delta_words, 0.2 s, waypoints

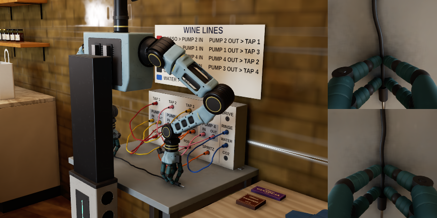R 37 647 1549, 0 100 -1, 74 0 67, 1, tips 19 -8 132, 19 9 132, -19 9 131, -19 -10 131. L -278 647 1904, 0 100 0, -76 0 -65, 0, tips 19 8 132, 19 -9 132, -19 -8 131, -19 10 131. Base. Camera 663, 0 21 98, 100 -1 0

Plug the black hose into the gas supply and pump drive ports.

R up 13 away 1 tipaway 0 close 1t500514493i500481490m500483491r500517492 L right 1 up 13 away 1 tipaway 0 close 1t500487494i500519491m500516493r500482492 B500500500
